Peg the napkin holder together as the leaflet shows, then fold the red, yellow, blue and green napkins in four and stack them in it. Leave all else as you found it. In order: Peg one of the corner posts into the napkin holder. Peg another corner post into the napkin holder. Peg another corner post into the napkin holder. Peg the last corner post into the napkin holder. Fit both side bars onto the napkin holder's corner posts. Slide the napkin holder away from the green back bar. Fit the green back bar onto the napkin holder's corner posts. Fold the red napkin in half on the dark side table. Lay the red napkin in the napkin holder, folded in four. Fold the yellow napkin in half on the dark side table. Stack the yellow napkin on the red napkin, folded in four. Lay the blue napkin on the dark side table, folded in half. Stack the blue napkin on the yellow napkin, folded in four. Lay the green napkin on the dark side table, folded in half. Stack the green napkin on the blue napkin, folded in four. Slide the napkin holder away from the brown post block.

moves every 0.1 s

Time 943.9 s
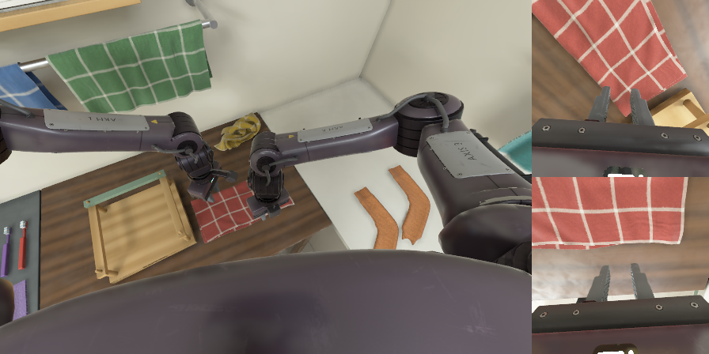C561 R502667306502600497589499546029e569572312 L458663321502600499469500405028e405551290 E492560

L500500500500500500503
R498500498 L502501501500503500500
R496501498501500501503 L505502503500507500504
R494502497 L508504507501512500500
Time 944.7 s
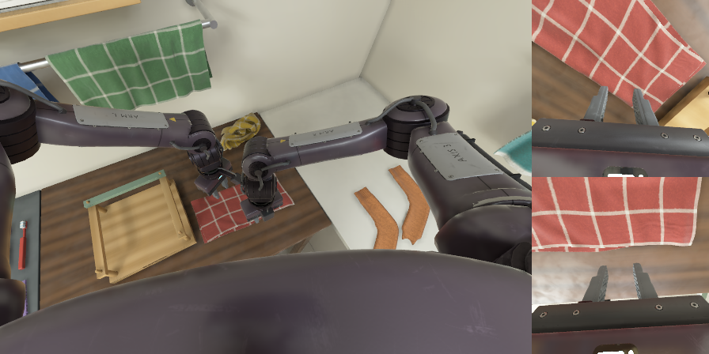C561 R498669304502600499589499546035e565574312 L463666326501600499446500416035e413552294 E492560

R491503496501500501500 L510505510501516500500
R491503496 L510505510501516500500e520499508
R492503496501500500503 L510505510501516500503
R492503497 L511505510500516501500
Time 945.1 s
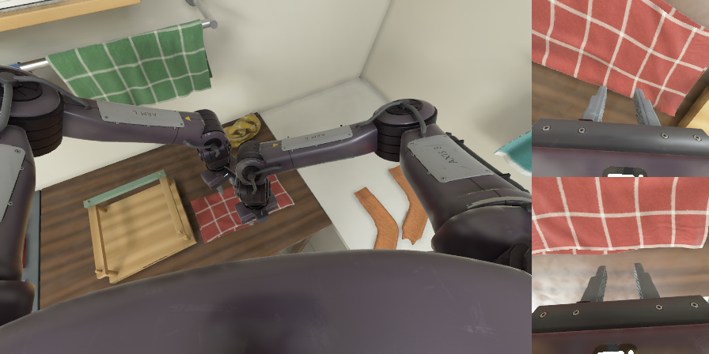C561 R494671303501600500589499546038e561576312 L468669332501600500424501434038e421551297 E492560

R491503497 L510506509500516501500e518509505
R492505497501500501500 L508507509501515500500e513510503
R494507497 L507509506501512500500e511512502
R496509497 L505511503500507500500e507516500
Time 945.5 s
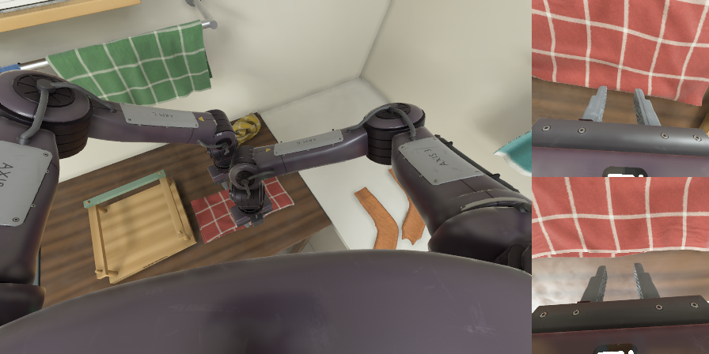C561 R491673302501600500589499546038e558578311 L471672335500600500413500451038e427555299 E492560

R498511498 L502512501e506516500
R499513499 L500513500
R500513499 L500513499
R501510499 L500510499
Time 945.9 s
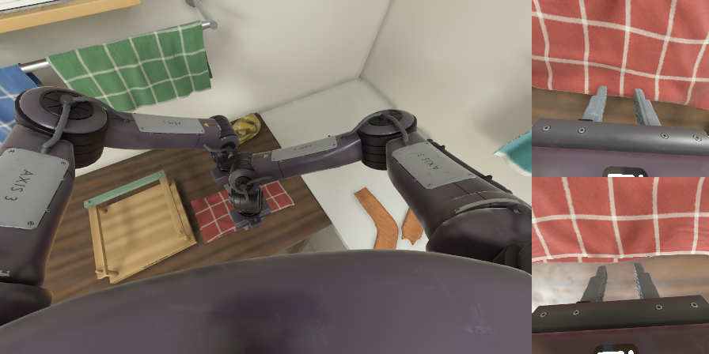C561 R489679302501600501589499546038e556581310 L472678336500600499411500455038e429561298 E492560

R500506499 L500506499
R500503499
hold
hold
hold
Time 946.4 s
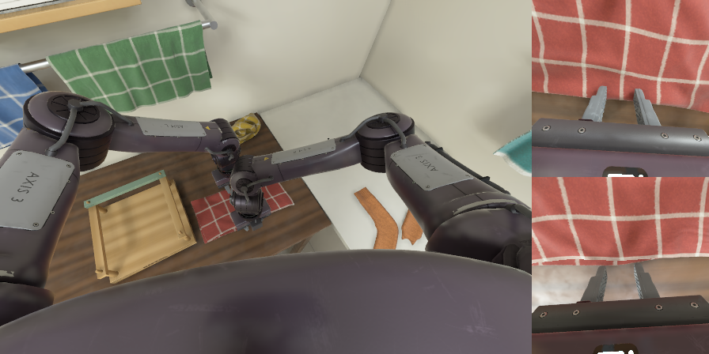C561 R490681302500600501589499546038e556581309 L472681336500600500411500454038e430562298 E492560

R500500499500502500500 L500500499
R500502500500504500495 L500501500500500500496
R499503500500504500500 L500502499
R499502500500504500500 L500502499
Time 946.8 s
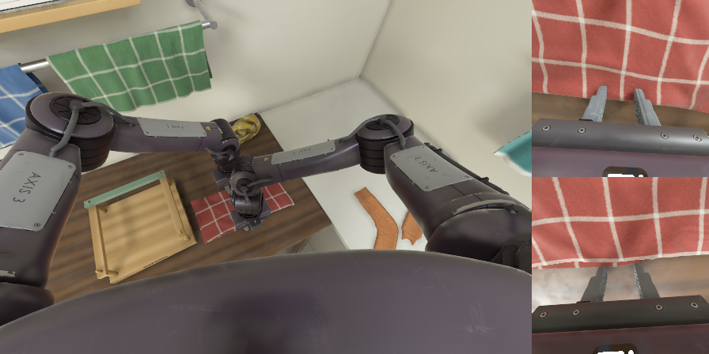C561 R489682302500600500591499542034e556582309 L472682336500600499411500454038e430563298 E492560

R500501500
L500499500501500500497
L500499499501500500490
L500499499
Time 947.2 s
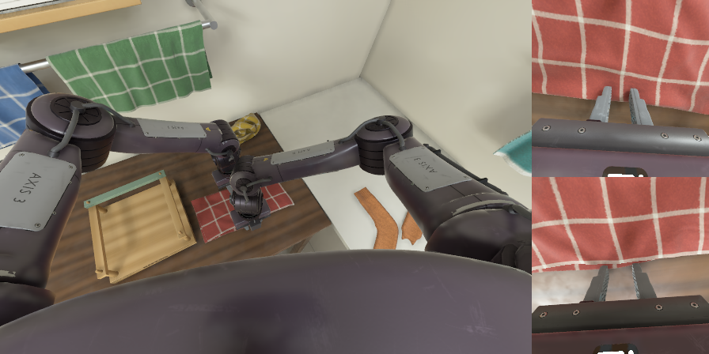C561 R489683302501600500592499540033e556583309 L472682336500600500411500454024e430563298 E492560

L500499499500500500510
hold
hold
R500500499 L501500499
R500501499 L501501499
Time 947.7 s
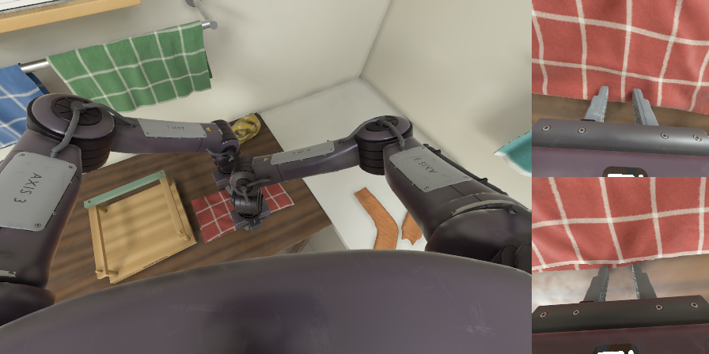C561 R489683302501600500592499540033e556583309 L472682336500600500411500454034e430563298 E492560

R500502499 L500503499
R500502499 L500503499
R500502499 L500503499
L500503499
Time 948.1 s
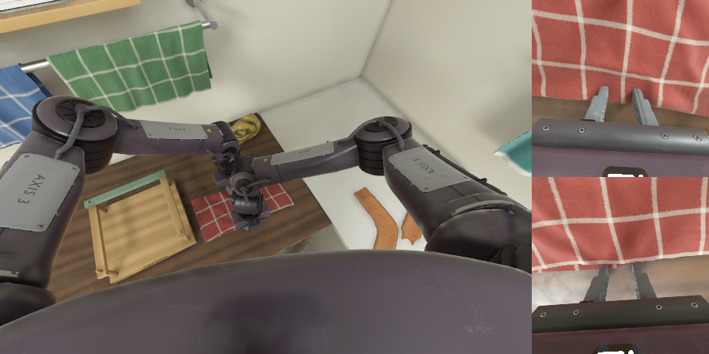C561 R489683303500600500592499540033e556583309 L472683337500600500411500454034e430564298 E492560

R501503499500501500496 L500504498500500500495
hold
R500502499
hold
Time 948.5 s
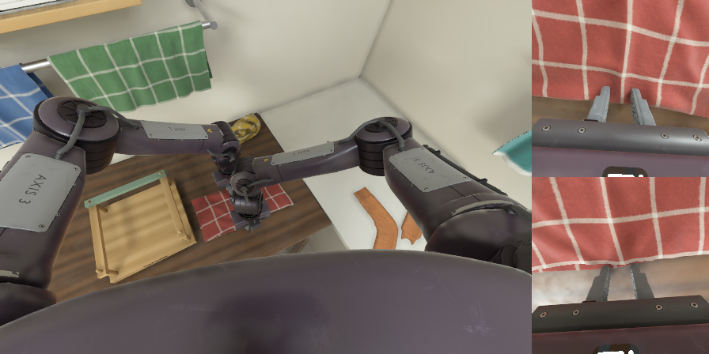C561 R489683303500600501592500539029e556583309 L472683337500600500411500454030e431564299 E492560

hold
L500503498
R501502500500500500496 L500503498500500500495
hold
hold
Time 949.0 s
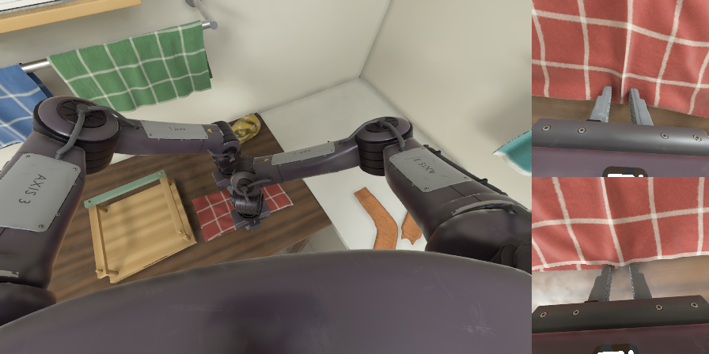C561 R489683303500600500592500539025e556583309 L472683337500600500411500454025e431564299 E492560

hold
R501503499500500499496 L500503499500500500496
hold
hold
hold
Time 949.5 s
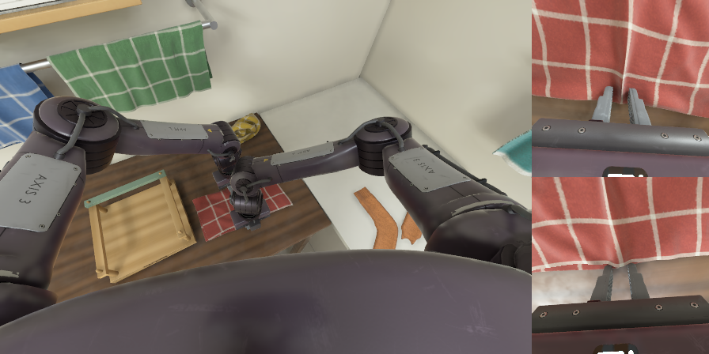C561 R489683303500600501592500539021e556583309 L472683337500600500411500454022e431564299 E492560

R502502499500500500496 L500503498500500500496
hold
R501503500
hold
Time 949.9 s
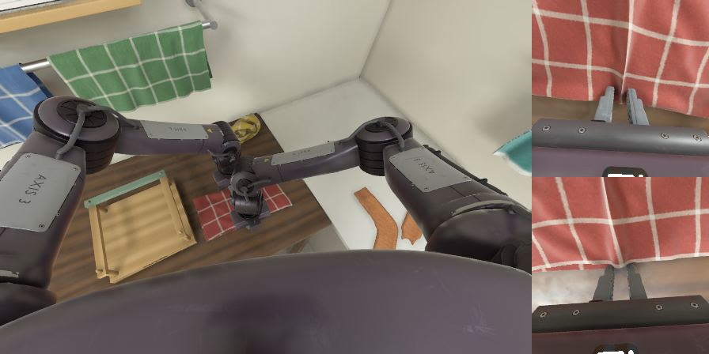C561 R489683303500600501592500540018e556583309 L472683337500600500411500454018e431564299 E492560

R501503499500500499495 L499503498500501500495
hold
R502502499 L500504498
hold
R502503499500501500495 L500503498499500500495
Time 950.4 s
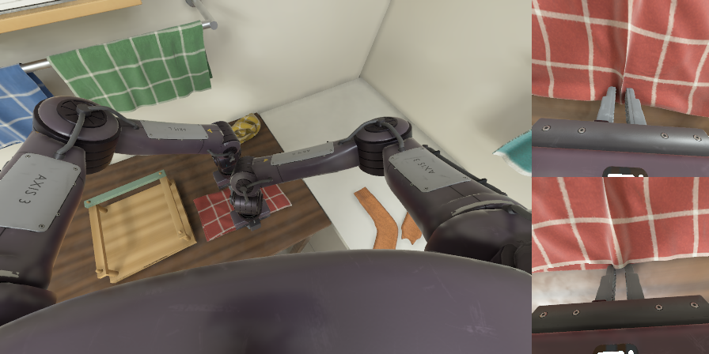C561 R489683303500600501592500540013e556583309 L472683337500600500411500455013e431564299 E492560

hold
R502503500500500499497 L500503498500500500497
hold
R502504499499500499497 L499504499500500500497
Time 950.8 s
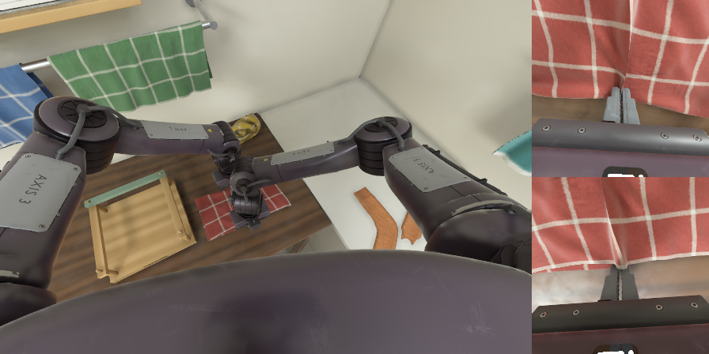C561 R489683303500600501592500539004e556583309 L472683337500600500411500455002e431564299 E492560

hold
R503504499
L500503499500500500504
hold
R503504499500500499504
hold
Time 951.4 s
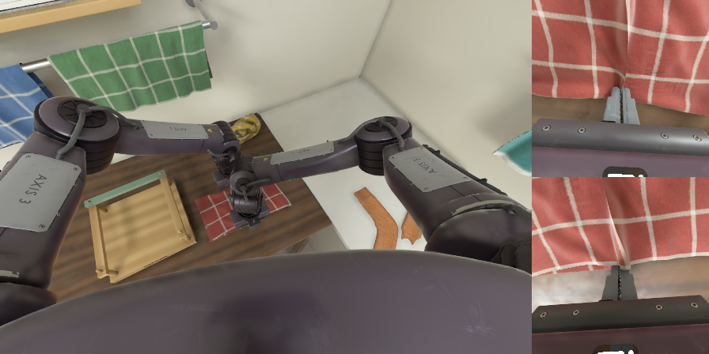C561 R489683303500600501592500540001e556583309 L472683337500600500411500455002e431564299 E492560

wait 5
R503502498 L500502498
R503500498 L500500498
R503498499 L499496499
R503495499 L500493499
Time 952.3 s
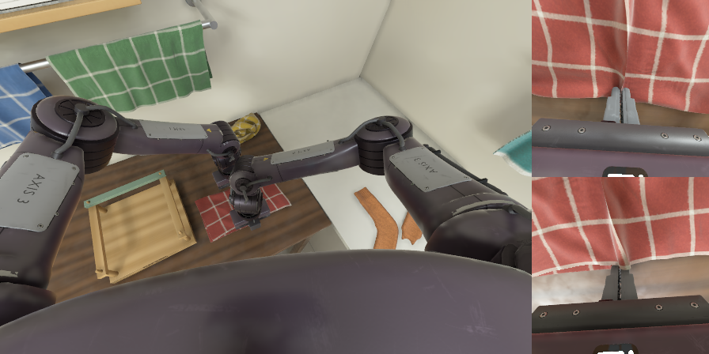C561 R489682303500600501592499539001e556583309 L472683336500600500411500455002e430564298 E492560

R502493498 L500491499
R501492498 L500491498
R501492499 L500492498
R501492499499501500500 L499492499
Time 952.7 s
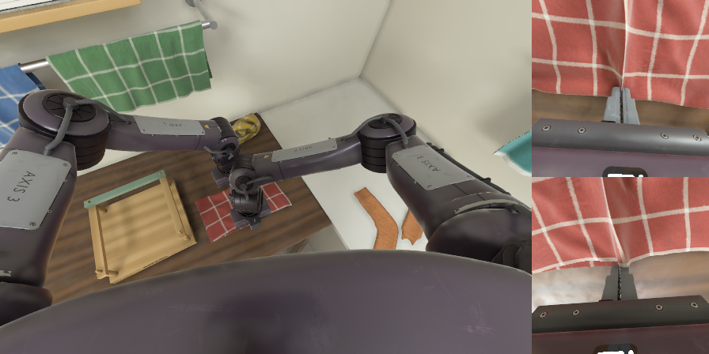C561 R490679302501600501592499540001e557582309 L472679336500600500411500455002e429561298 E492560

R501492499 L499492499
R501493499 L500492499
R501494499 L501494499
R500496499 L500496499
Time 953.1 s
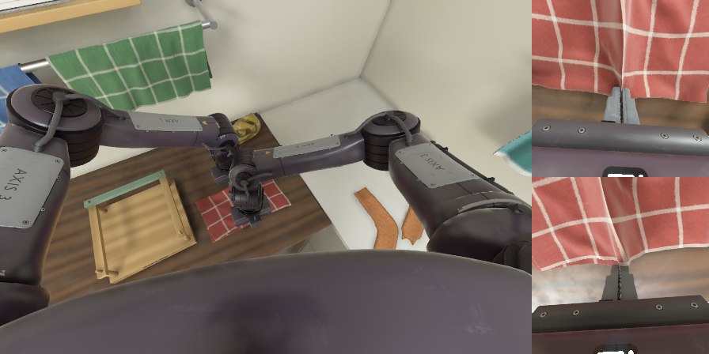C561 R490676303501600500592500539001e558580310 L472676336500600500411500455002e428559298 E492560

L500497499
hold
hold
hold
R501497498 L500498499
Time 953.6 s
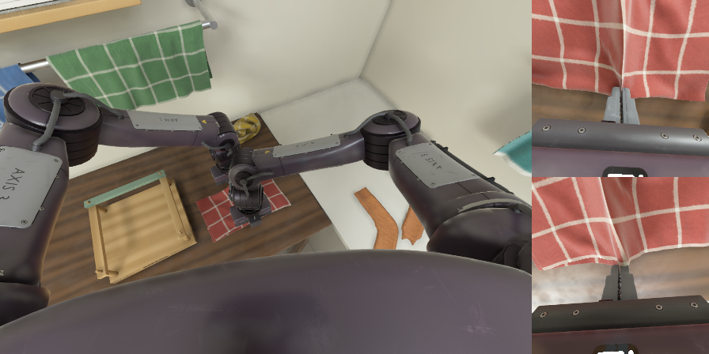C561 R490676303501600500592500539001e558580310 L472676336500600500411500455002e428559298 E492560

R501491498e500490501 L500491499e503493501
R500483499e499482501 L500482499e503484501
R500476499e500478501 L500476499e502479500
R500474499e501478501 L500475498e501479500
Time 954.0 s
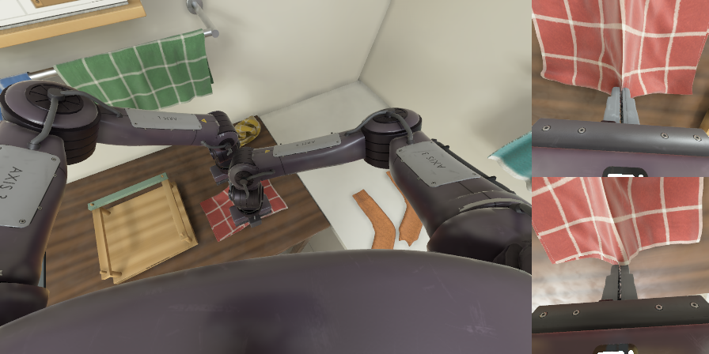C561 R490675302501600500592500539001e558578310 L472675336500600500411500455002e427557298 E492560

R500477499e500479500 L500477499e501480500
R501480499e500480500 L500479499e503482500
R501480499e500480500 L500480499e503482500
R500483499e499481499 L500483499e504484500
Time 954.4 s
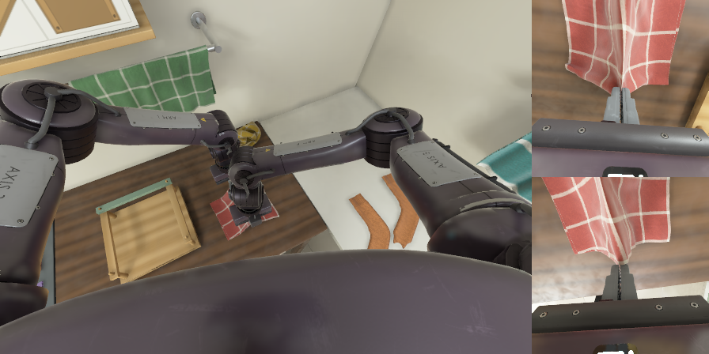C561 R490674302501600500592500539001e558578310 L472674336500600500411500455002e427556298 E492560

R500491499e499487499 L500491499e505491500
hold
hold
hold
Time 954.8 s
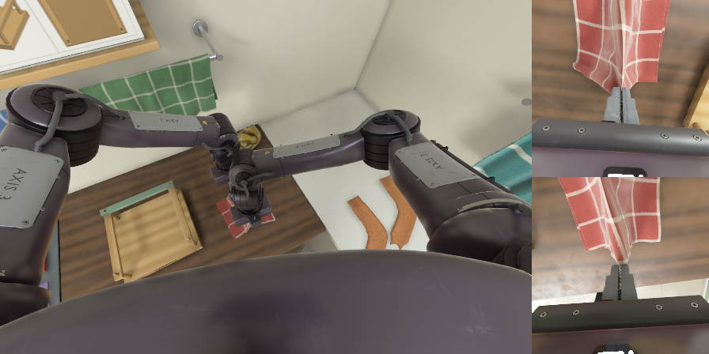C561 R490676302501600500592500539001e558580310 L472676336500600500411500455002e428559298 E492560

hold
hold
hold
R500494499500499500500 L500494499
R500490499 L500489499
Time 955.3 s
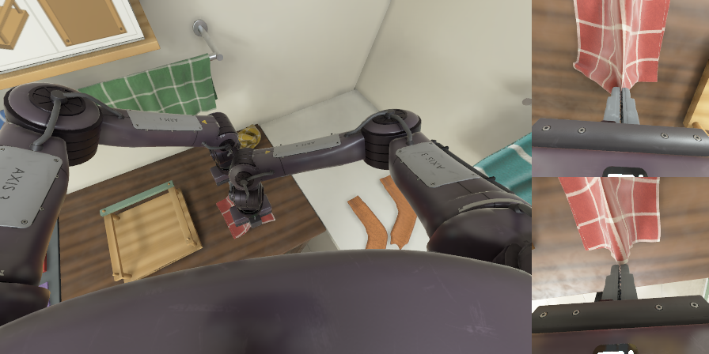C561 R490675302501600500592500539001e558580310 L472675336500600500411500455002e427558298 E492560

R500485499500498500500 L500484499
R500481499500497500500 L500481499
R500479499500498500500e499484506 L500480499500499500500
R500479499500498500500e497477508 L500480498
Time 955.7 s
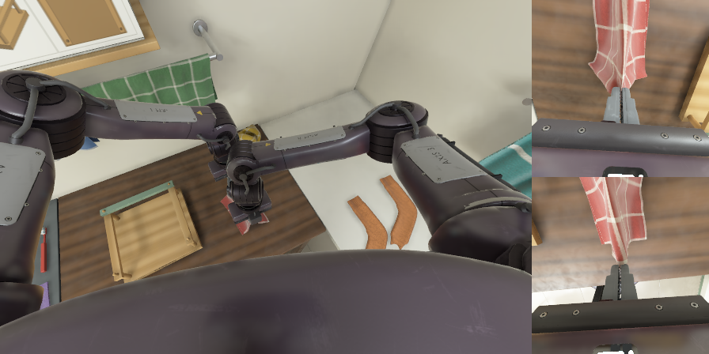C561 R490667302500600500591500542001e558575312 L472668336500600500411500454002e425554298 E492560

R500480500500497500500e497475508 L499479498
R500481502500497500500e497474507 L498479498
R500482503501495499500e497479505 L497482498501497500500
R501484504502493499500e496479504 L497484498502494499500
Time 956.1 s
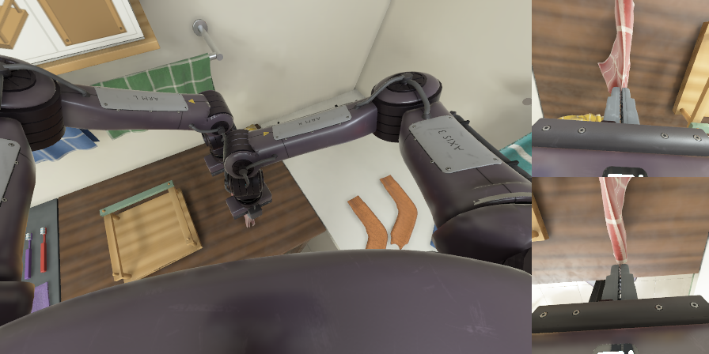C561 R490659304501600501588499547001e557565315 L471659336500600501412501452002e421548297 E492560

R502486505503492498500e491479503 L497486498503492498500
R502487506503490497500e490481502 L496488498503491497500
R502489506504490497500e491485501 L495488498504490497500
R501489507504490497500e491483501 L495489498504490497500
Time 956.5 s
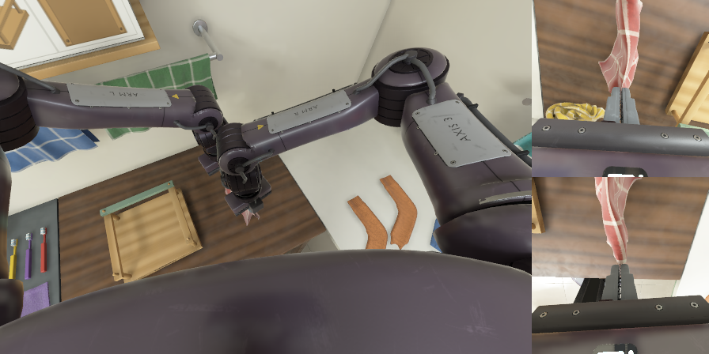C561 R490654306504600506581494559001e554556316 L469654335504600506420507441002e415546294 E492560

R502488508504490497500e491478501 L495489498504490497500
R503488508504490497500e492481500 L495489498503490497500
R503489508504489497500e496486499 L495488498503489497500
R503489508504489497500e497487499 L494488498504489497500e486497492
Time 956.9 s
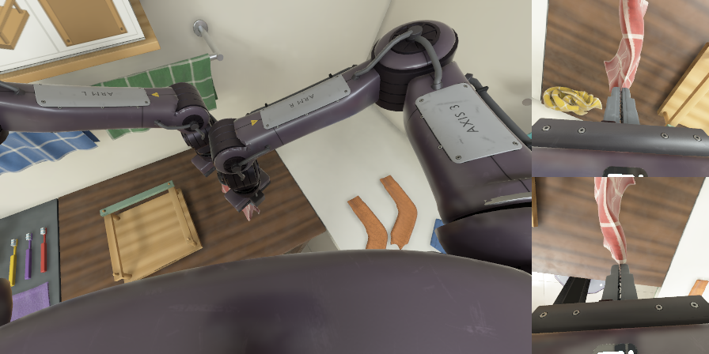C561 R491648311507599513570486570001e551547316 L467648335507599512430514429002e407544291 E492560

R502488508504490497500e496482499 L494488497504490497500
R501488509504490497500e493477498 L495488498504490497500
R503490508503490497500e493482497 L494490497503490498500
R502488508503490497500 L494488498504490498500
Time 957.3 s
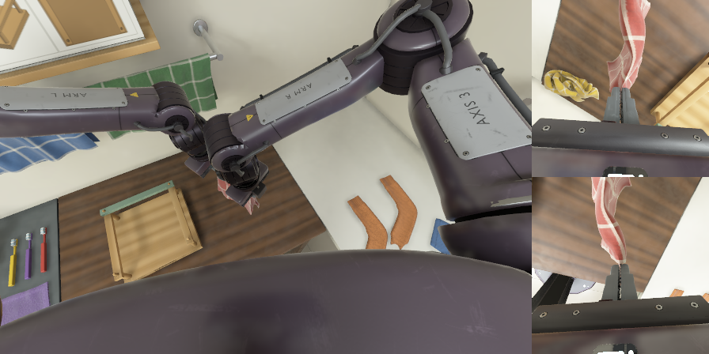C561 R492644315509598519557479579001e548540315 L464644335509598519443521421002e401543287 E492560

R503489508504490497500 L494489498504490497500
R503489508504490498500 L495489498504490497500
R503488508504490498500 L495488498504490497500
R503488508504490497500 L495489497503490498500
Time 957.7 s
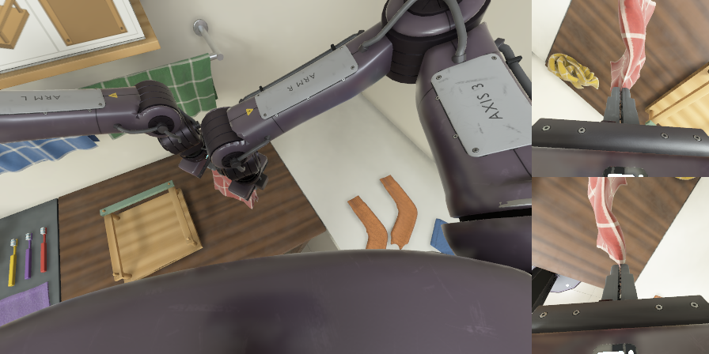C561 R493639319509596526544473586001e548535314 L461639334510596527457528414002e396542282 E492560

R502489508504490497500 L494489497503489498500
R502489509504490497500 L494489498504490497500
R502488508504490497500 L494488498504490497500
R502489508504490497500 L494488498504490497500
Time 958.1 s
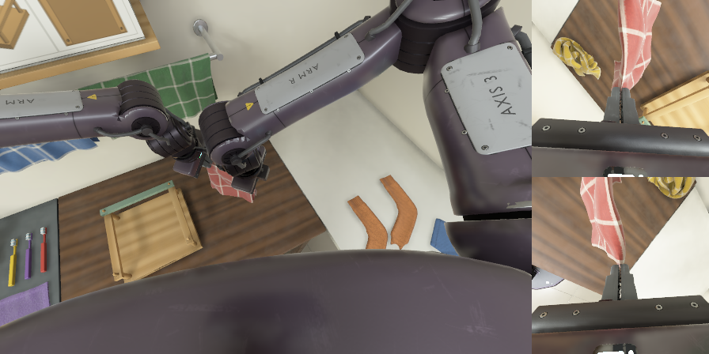C561 R493634323509594533528466590001e548531313 L458634334509594533472534410002e391541278 E492560

R502492506503492498500 L496491498503493498500
R502494503502495499500 L498495499501495499500
R502497501 L500497499
R502499500
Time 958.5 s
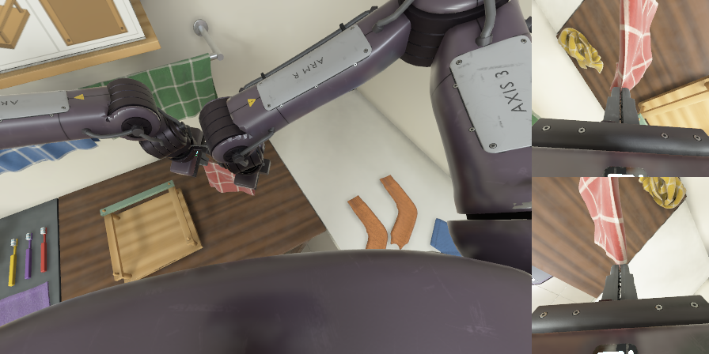C561 R494632325508593537520462591001e549529313 L457632333508593536480537409002e390541276 E492560

hold
hold
hold
hold
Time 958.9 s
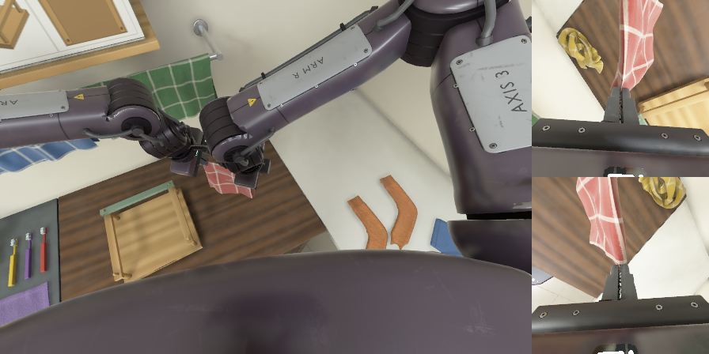C561 R494632325508593537520463591001e549529313 L457632333508593536480537409002e390541276 E492560

hold
R502499499
hold
L502499499
hold
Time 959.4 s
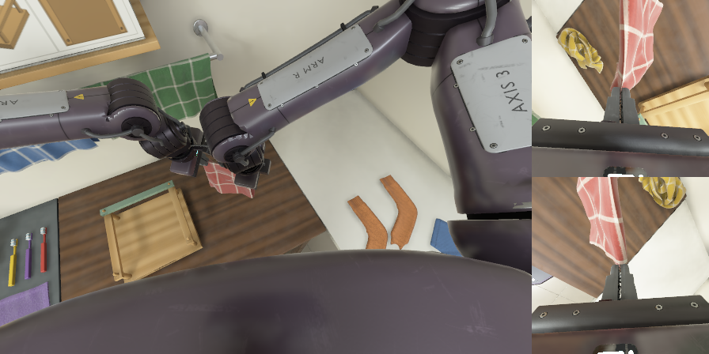C561 R494632325508593537520463591001e549529313 L457632333508593536480537409002e390541276 E492560

hold
hold
hold
B500500501
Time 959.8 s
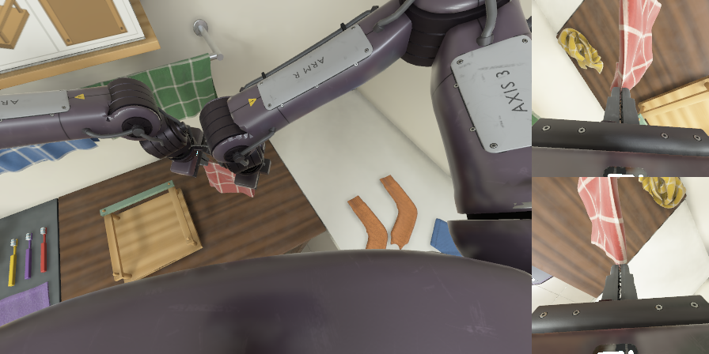C561 R494632325508593537520463591001e549529313 L457632333508593536480537409002e390541276 E492560

B500500508
B501501520
L500499499501500500500 B502502533
B502503544
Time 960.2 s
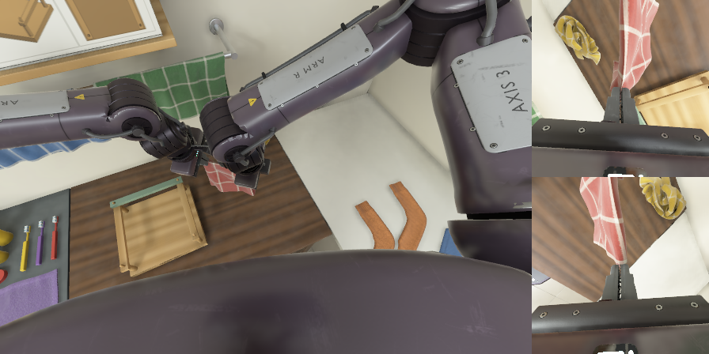C561 R493632325508593537520463591001e550529312 L457632333508593537480537409002e390541278 E492560

B502503553
B503503562
B503504568
B503504572
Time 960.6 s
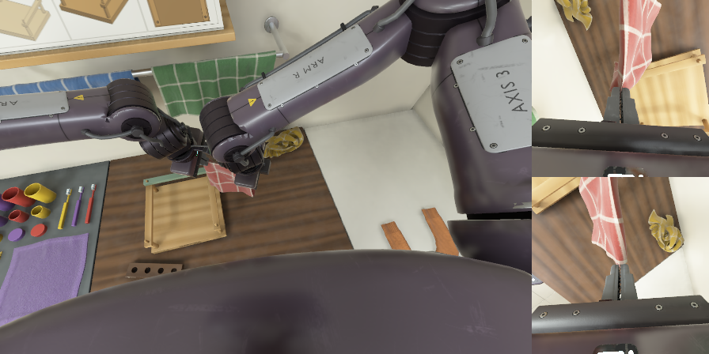C561 R494632325508593537520463591001e549529313 L457632333508593537480538409002e389541276 E492560

B503504575
B503504576
B503504574
B503504570
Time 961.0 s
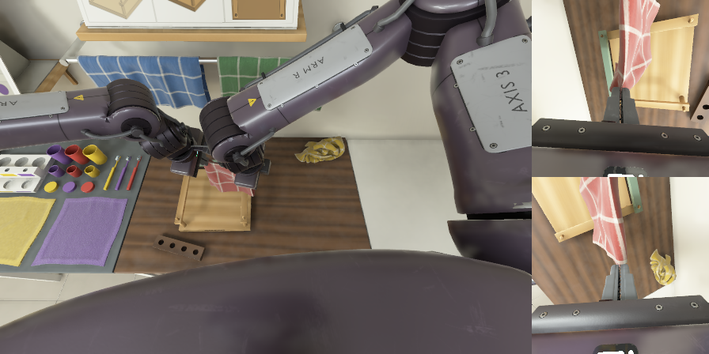C561 R494632325508593537520463591001e552529311 L457632333508593537480538409002e392541279 E492560

B503504564
B503503555
B502502546
B501502536
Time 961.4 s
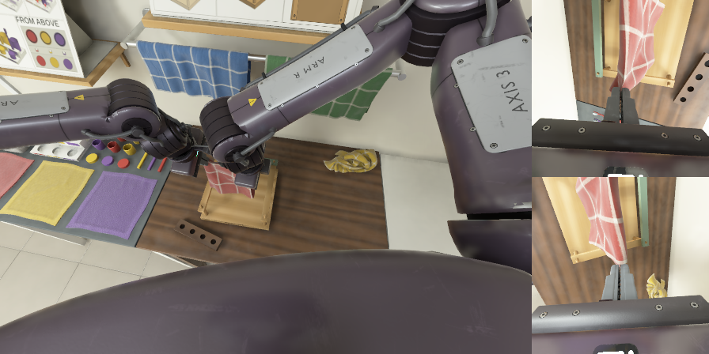C561 R494632325508593537520462590001e549529313 L457632333508593537480538409002e390541276 E492560

B501502524
B501501511
hold
hold
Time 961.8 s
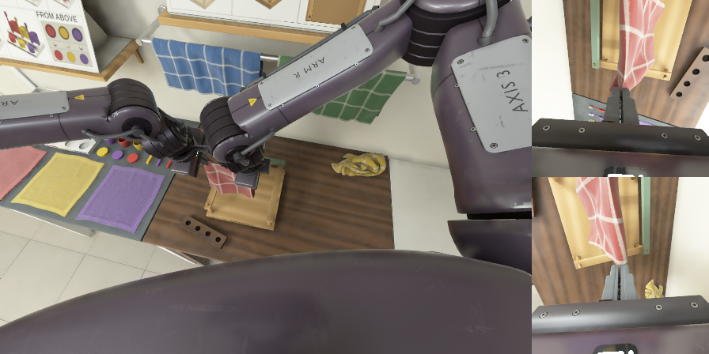C561 R494632325508593537520462590001e549529313 L457632333508593537480538409002e390541276 E492560

hold
hold
hold
hold
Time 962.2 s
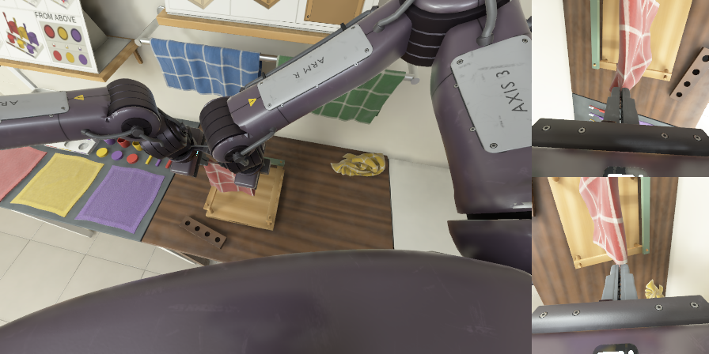C561 R494632325508593537520462590001e549529313 L457632333508593537480538409002e389541276 E492560

L501499499
hold
hold
hold
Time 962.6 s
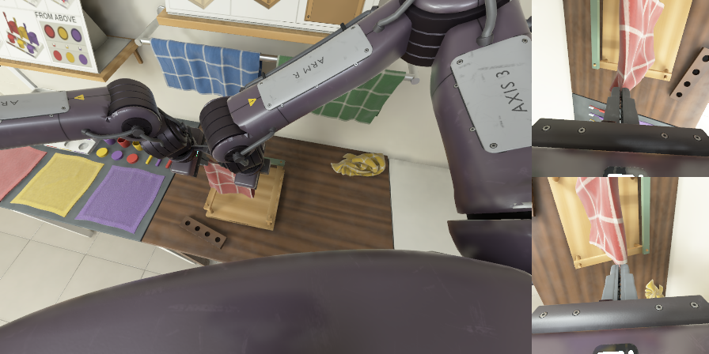C561 R494632325508593537520463591001e549529313 L457632333508593537480538409002e390541276 E492560

hold
hold
hold
hold
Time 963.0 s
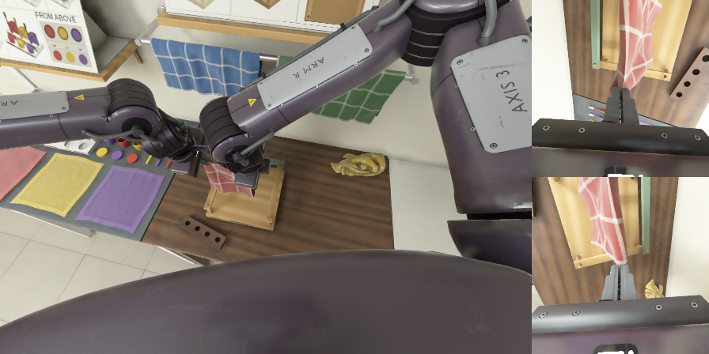C561 R494632325508593537520463590001e549529313 L457632333508593537480538409002e390541276 E492560

hold
hold
hold
R504501503 L503501502
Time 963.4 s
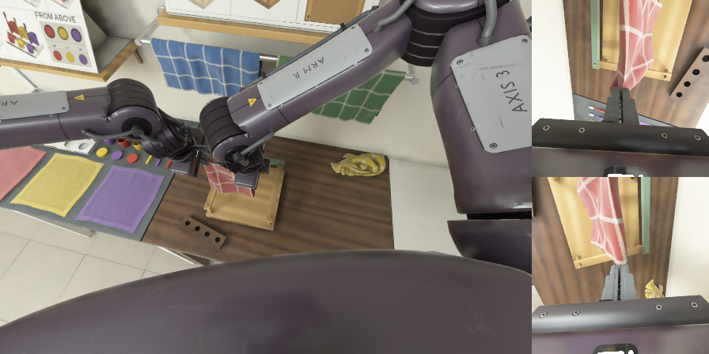C561 R494632325508593537520463590001e549529313 L457632333508593537480538409002e390541276 E492560

R507503507 L506503507
R510506511 L509506512
R512508515 L512507514
R512508516 L512508515
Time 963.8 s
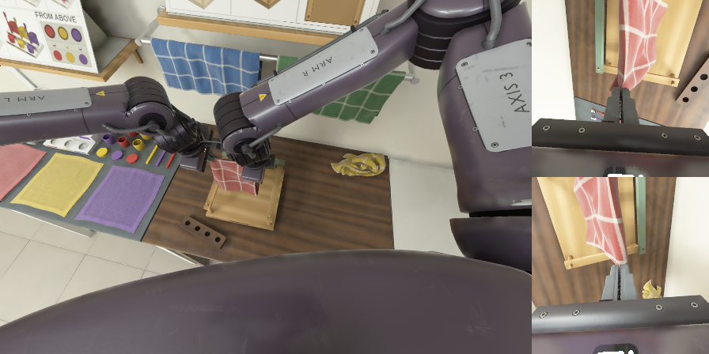C561 R497635330508593537520463591001e552530314 L460634338508593537480537409002e394543281 E492560

R512508515 L511508515
R510508515 L510508515
R509509515500499500500 L509509514
R508509514 L507509513
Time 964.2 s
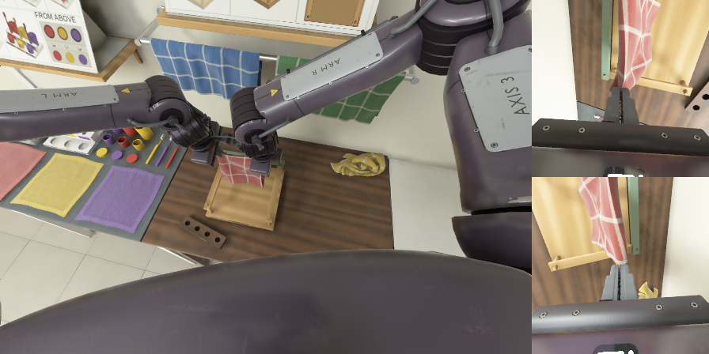C561 R502639338508593536519463591001e556532314 L465639346508593537480537409002e399545285 E492560

R506509512 L505509513500499500500
R505509512 L504509512
R504510512499500500500 L504509512499500501500
R503510511e499505501 L503510511
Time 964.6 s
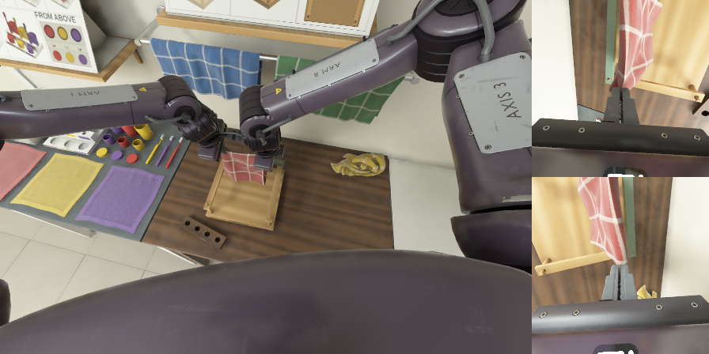C561 R503644344508593535520464591001e558535315 L467644352507593535480536409002e404548289 E492560

R504510511 L503510511
R503510512500500500500 L503510512
R503510511 L503510512500500500500e513505508
R504510511499500500500 L503510511499500500500
